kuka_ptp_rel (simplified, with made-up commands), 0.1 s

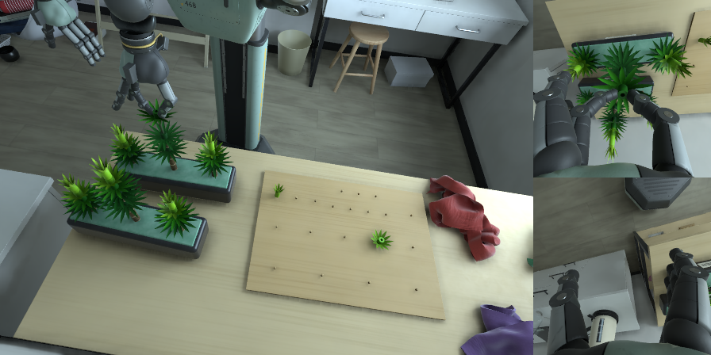R joints 154 62 -133 135 -83 30 64, 371 -319 252, 0 0 -100, 0 100 0, 126, tips 0 -75 145, 23 74 147, 0 74 147, -23 74 147. L joints 135 13 -117 94 -71 36 79, 542 54 310, 11 1 -99, -1 100 1, 10, tips 0 15 145, 23 -78 145, 0 -13 146, -23 -84 143. Torso joints 695. Base. Camera 941 411 805, -54 -11 -84, -31 95 8

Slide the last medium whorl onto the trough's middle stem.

L: PTP_REL {A1 -0.52, A2 0.15, A3 0.07, A4 0.44, A5 0.24, A6 -0.66, A7 0.41}
L: GRIP(0.0)
